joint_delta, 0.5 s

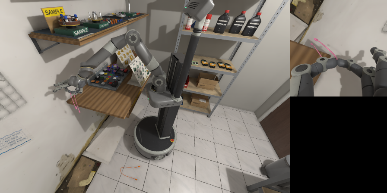R joints 20 31 24 97 -45 17 21, 810 -19 1057, 67 -1 -74, 74 12 67, 0, tips 0 -15 158, 30 95 177, 0 5 161, -30 103 174. Torso joints 754. Base. Camera 379 812 1689, -18 -72 -67, -98 20 5

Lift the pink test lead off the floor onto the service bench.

R765494697589581532265500t500508496i500500500m500487492r500505497 B500500500
